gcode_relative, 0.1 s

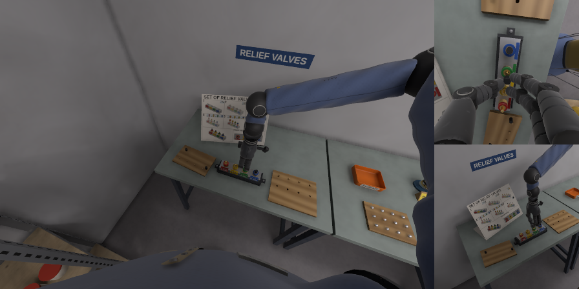R 602 -83 121, 1 1 -100, -98 19 -1, 5, tips 0 -15 177, 15 15 178, -15 9 177. Base. Camera 133 2 820, 64 8 -77, 12 -99 0

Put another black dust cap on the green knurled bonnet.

G91 G1 X-0.1 Y-0.1 Z-2.7 A0.0 B0.0 C0.0 S0.9
